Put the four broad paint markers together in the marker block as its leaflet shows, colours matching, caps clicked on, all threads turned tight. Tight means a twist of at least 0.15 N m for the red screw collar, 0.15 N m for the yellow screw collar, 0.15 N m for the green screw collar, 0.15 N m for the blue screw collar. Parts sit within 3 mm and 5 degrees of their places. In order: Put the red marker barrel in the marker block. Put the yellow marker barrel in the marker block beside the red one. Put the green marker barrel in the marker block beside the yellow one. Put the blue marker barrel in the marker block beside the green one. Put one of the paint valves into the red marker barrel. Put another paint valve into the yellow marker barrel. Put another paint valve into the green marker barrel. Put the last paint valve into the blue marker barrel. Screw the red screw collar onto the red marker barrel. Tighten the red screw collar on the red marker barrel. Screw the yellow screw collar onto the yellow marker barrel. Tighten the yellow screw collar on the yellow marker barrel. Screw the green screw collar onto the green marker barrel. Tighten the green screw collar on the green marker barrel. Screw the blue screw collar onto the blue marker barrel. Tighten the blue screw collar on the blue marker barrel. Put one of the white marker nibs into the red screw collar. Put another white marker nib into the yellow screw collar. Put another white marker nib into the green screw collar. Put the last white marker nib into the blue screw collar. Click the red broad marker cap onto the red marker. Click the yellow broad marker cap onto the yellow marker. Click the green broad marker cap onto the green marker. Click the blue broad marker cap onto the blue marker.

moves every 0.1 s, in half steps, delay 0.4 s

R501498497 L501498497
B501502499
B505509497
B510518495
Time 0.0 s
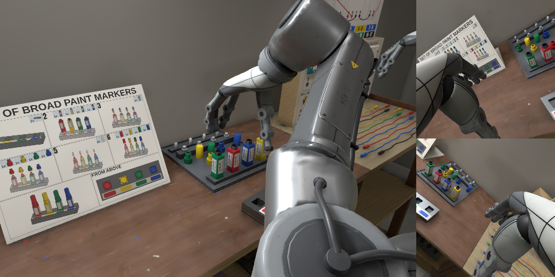C525 R631547448500600500425500567104t509490633i525612635m507613635r489613631e716529476 L520561387500600500575500434104t509510633i525388635m507387635r489387631e525549290

B515527492
B519535490
B523542487
B527549485
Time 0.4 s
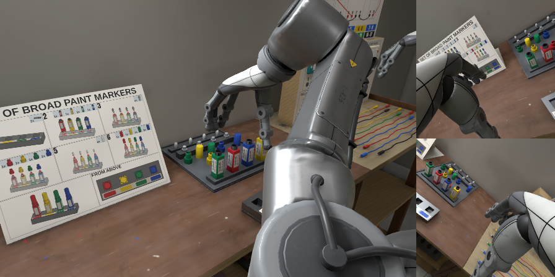C525 R628547447500600499426500567104t509490633i525612635m507613635r489613631e714529474 L516561387500600500574500433104t509510633i525388635m507387635r489387631e521549290

B530554484
B532558483
B534560482
B535562481
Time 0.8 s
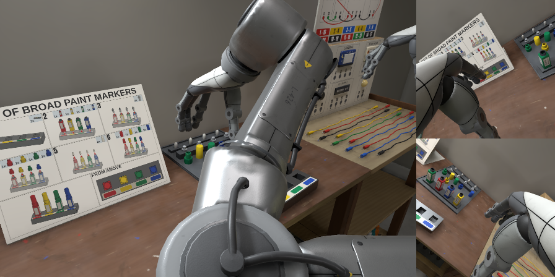C525 R614546442500600500428500570104t509490633i525612635m507613635r489613631e701529467 L501561386500600500572500430104t509510633i525388635m507387635r489387631e502549289

B535562482
B534561482
B532558483
B530554484
